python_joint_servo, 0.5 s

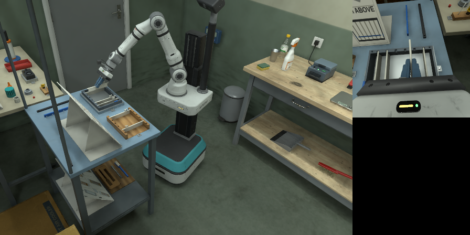R joints 46 19 120 -98 -20 -106, 510 -359 99, 66 -19 -73, -26 -97 1, 5. Torso joints 425. Base. Camera 1565 912 1071, -68 -41 -60, -56 83 7
arm.servo_j([0.806, 0.325, 2.087, -1.702, -0.356, -1.852])
arm.gripper.move(0.005)
torso.move(0.425)
base.move(0.000, 0.000, 0.000)

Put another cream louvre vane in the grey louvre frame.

arm.servo_j([0.834, 0.384, 2.068, -1.673, -0.368, -1.901])
arm.gripper.move(0.000)
